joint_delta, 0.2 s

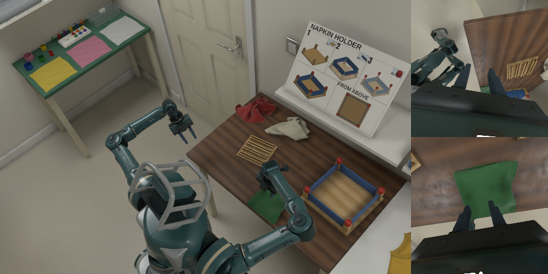R joints 105 27 -107 97 -76 75 67, 462 -72 843, 0 7 -100, 0 -100 -7, 40. L joints 74 84 -63 101 -67 90 -92, 400 386 902, 6 -41 -91, 93 -30 20, 40. Torso joints 264. Base. Camera -169 -654 2369, 33 53 -78, 73 -67 -14

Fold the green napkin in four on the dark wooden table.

R504435501462503524527500 B500500500
